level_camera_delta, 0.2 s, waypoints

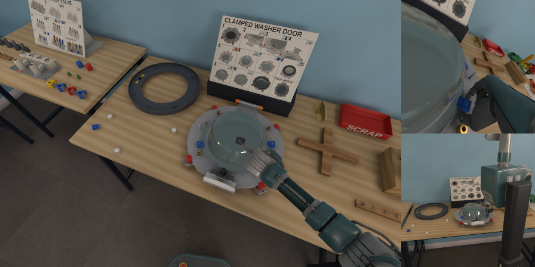R 250 737 349, -1 100 4, 81 -1 58, 17, tips 16 25 124, 16 70 125, 6 44 68, -10 42 59, -22 40 54. Base. Camera 1604, 0 82 57, 100 0 0

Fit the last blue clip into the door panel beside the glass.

R501500500500500500501t499499500i499500501m500500505r500498504l501500504 B500500500
